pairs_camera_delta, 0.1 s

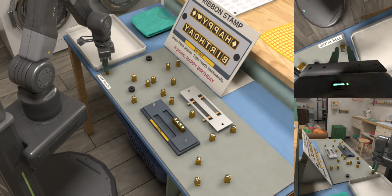R -181 -138 1545, 1 70 72, -25 -70 68, 26. Base. Camera 1072, -1 -69 -72

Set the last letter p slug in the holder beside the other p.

position x=-1 y=+8 z=+8 rotation rx=+0.5 ry=+0.0 rz=+0.0 grip=-26 | base forward=+0 left=+0 turn_left=+0.0
